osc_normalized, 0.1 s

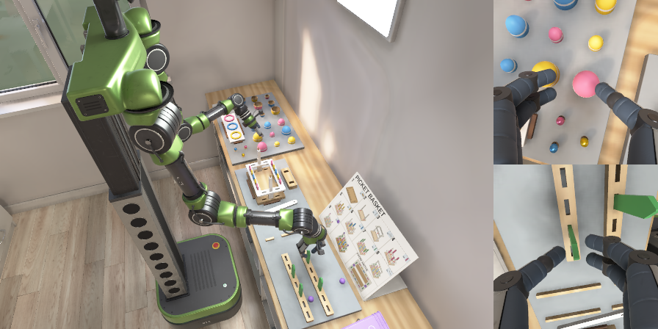R 515 -385 878, -12 -1 -99, -99 0 12, 22, tips 0 -20 145, 12 19 147, -12 19 146. L 530 366 904, 45 18 -87, 16 -98 -12, 43, tips 0 31 145, 12 -30 146, -12 -29 146. Base. Camera 178 -983 2070, 13 69 -71, 96 -26 -7

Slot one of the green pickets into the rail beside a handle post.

[-0.001, 0.001, -0.035, 0.000, 0.000, 0.000, 0.73, 0.000, 0.028, 0.000, 0.000, -0.032, 0.000, 0.000, -0.025, 0.000, 0.000, 0.000, 0.000, 0.000, 0.000, 0.000, 0.31, 0.000, 0.000, 0.000, 0.000, 0.000, 0.000, 0.000, 0.000, 0.000, 0.000, 0.000, 0.000]
